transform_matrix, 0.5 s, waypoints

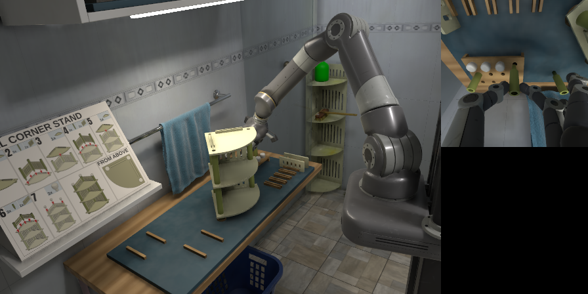R 608 -363 130, 40 -14 -90, 33 94 0, 17, tips 0 -22 176, 30 108 170, 0 19 178, -30 108 169. Base. Camera 100 949 802, 40 -82 -42, -91 -40 -9
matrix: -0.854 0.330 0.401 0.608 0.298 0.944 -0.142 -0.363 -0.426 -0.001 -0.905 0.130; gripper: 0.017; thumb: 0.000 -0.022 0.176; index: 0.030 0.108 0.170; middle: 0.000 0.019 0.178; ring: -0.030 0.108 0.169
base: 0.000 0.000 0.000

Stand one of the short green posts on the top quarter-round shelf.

matrix: -0.855 0.330 0.401 0.608 0.299 0.944 -0.140 -0.363 -0.424 0.000 -0.905 0.144; gripper: 0.002; thumb: 0.000 -0.015 0.174; index: 0.030 0.098 0.175; middle: 0.000 0.006 0.174; ring: -0.030 0.096 0.176
